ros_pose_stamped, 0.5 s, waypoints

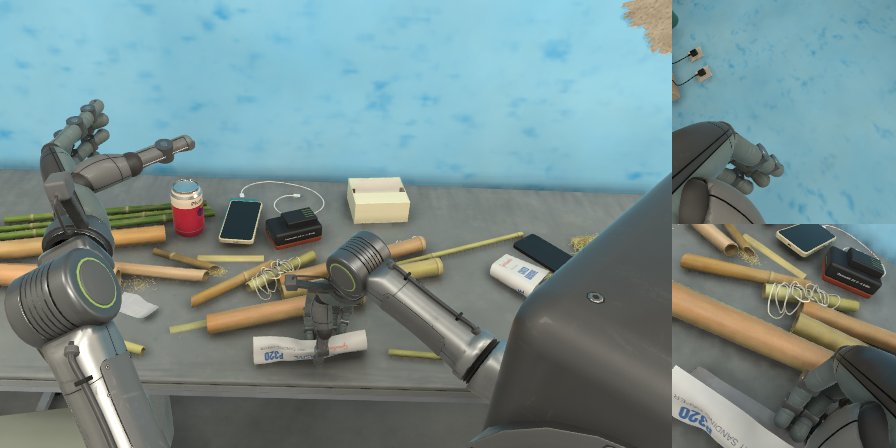R 628 -241 823, -10 22 -97, 80 -56 -21, 44, tips 18 26 147, 25 89 149, 5 86 147, -14 86 145, -33 89 130. L 702 3 1292, 24 -96 15, -97 -24 0, 114, tips 18 13 147, 25 -124 148, 5 -124 149, -15 -125 145, -33 -123 122. Camera 75 338 1641, 55 -61 -57, -71 -70 5
right_pose: {position: {x: 0.6279, y: -0.2408, z: 0.8230}, orientation: {x: -0.884, y: -0.452, z: -0.006, w: 0.123}}
right_gripper: {position: 0.0444}
right_thumb: {thumb_x: 0.0182, thumb_y: 0.0257, thumb_z: 0.1469}
right_index: {index_x: 0.0253, index_y: 0.0895, index_z: 0.1485}
right_middle: {middle_x: 0.0050, middle_y: 0.0863, middle_z: 0.1473}
right_ring: {ring_x: -0.0145, ring_y: 0.0863, ring_z: 0.1445}
right_little: {little_x: -0.0332, little_y: 0.0888, little_z: 0.1303}
left_pose: {position: {x: 0.7022, y: 0.0032, z: 1.2915}, orientation: {x: 0.514, y: -0.402, z: 0.598, w: 0.466}}
left_gripper: {position: 0.1142}
left_thumb: {thumb_x: 0.0179, thumb_y: 0.0126, thumb_z: 0.1470}
left_index: {index_x: 0.0251, index_y: -0.1241, index_z: 0.1484}
left_middle: {middle_x: 0.0047, middle_y: -0.1245, middle_z: 0.1491}
left_ring: {ring_x: -0.0149, ring_y: -0.1253, ring_z: 0.1447}
left_little: {little_x: -0.0334, little_y: -0.1230, little_z: 0.1224}

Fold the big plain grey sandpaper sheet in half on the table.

right_pose: {position: {x: 0.6313, y: -0.2441, z: 0.8175}, orientation: {x: -0.879, y: -0.446, z: 0.018, w: 0.168}}
right_gripper: {position: 0.0374}
right_thumb: {thumb_x: 0.0182, thumb_y: 0.0301, thumb_z: 0.1469}
right_index: {index_x: 0.0253, index_y: 0.0853, index_z: 0.1483}
right_middle: {middle_x: 0.0050, middle_y: 0.0860, middle_z: 0.1482}
right_ring: {ring_x: -0.0145, ring_y: 0.0825, ring_z: 0.1444}
right_little: {little_x: -0.0323, little_y: 0.0859, little_z: 0.1303}
left_pose: {position: {x: 0.7028, y: 0.0030, z: 1.2912}, orientation: {x: 0.514, y: -0.402, z: 0.598, w: 0.466}}
